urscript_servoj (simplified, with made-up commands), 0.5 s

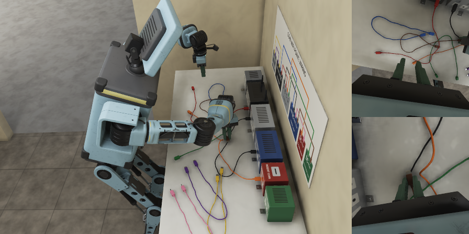R joints 96 -9 -96 62 71 -89 151, 484 67 801, 3 -20 -98, -97 -22 1, 14. L joints 100 78 -63 131 93 -99 52, 372 350 1024, 8 0 -100, 0 -100 0, 28. Torso joints 436. Base. Camera 391 -1198 2042, -10 75 -65, 99 5 -9
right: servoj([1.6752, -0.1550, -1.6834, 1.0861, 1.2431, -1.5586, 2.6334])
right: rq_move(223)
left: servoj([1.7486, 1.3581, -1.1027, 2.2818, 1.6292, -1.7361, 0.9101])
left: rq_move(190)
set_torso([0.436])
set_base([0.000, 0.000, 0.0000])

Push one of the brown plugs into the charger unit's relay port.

right: servoj([1.7237, -0.1402, -1.6841, 1.1365, 1.2817, -1.5774, 2.6211])
right: rq_move(255)
left: servoj([1.7476, 1.3583, -1.1036, 2.2820, 1.6283, -1.7352, 0.9101])
